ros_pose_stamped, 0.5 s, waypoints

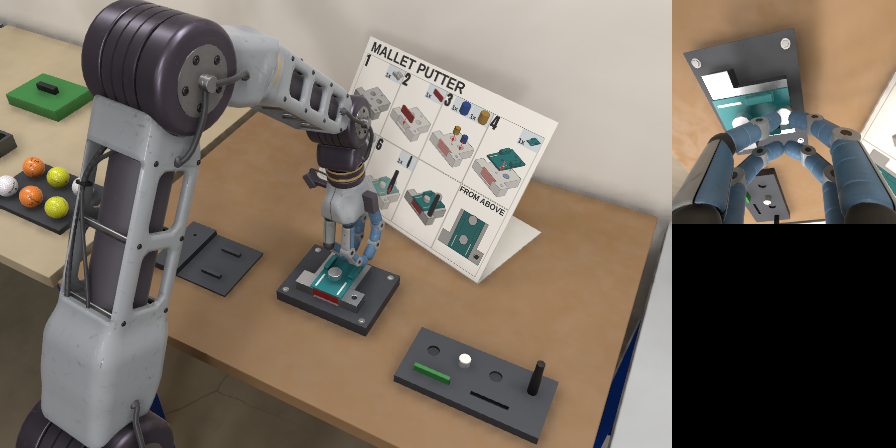R 809 -66 73, -2 -14 -99, 99 -17 1, 7, tips 18 -10 145, 18 13 146, -18 7 144, -18 -8 144. Base. Camera 108 -421 842, 65 36 -67, 48 -88 -1
pose: {position: {x: 0.8092, y: -0.0659, z: 0.0733}, orientation: {x: 0.762, y: 0.644, z: -0.050, w: 0.047}}
gripper: {position: 0.0067}
thumb: {thumb_x: 0.0184, thumb_y: -0.0099, thumb_z: 0.1453}
index: {index_x: 0.0184, index_y: 0.0128, index_z: 0.1459}
middle: {middle_x: -0.0184, middle_y: 0.0071, middle_z: 0.1441}
ring: {ring_x: -0.0184, ring_y: -0.0078, ring_z: 0.1439}
base: {forward: 0.0000, left: 0.0000, turn_left: 0.000}

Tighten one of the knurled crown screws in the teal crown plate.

pose: {position: {x: 0.7950, y: -0.0536, z: 0.0724}, orientation: {x: 0.992, y: 0.104, z: -0.067, w: 0.008}}
gripper: {position: 0.0000}
thumb: {thumb_x: 0.0185, thumb_y: -0.0050, thumb_z: 0.1435}
index: {index_x: 0.0184, index_y: 0.0026, index_z: 0.1421}
middle: {middle_x: -0.0184, middle_y: 0.0031, middle_z: 0.1429}
ring: {ring_x: -0.0184, ring_y: -0.0037, ring_z: 0.1426}
base: {forward: 0.0000, left: -0.0001, turn_left: 0.000}
